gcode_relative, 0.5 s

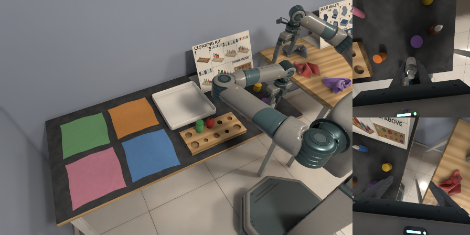R 612 -340 998, 0 0 -100, 0 -100 0, 128. L 424 -73 873, 0 0 -100, -15 -99 0, 35. Base. Camera -34 849 1810, 56 -35 -75, -56 -83 -4

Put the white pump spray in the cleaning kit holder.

T2 G91 G1 X-0.4 Y0.2 Z82.8 A0.0 B0.0 C0.0 S31.4
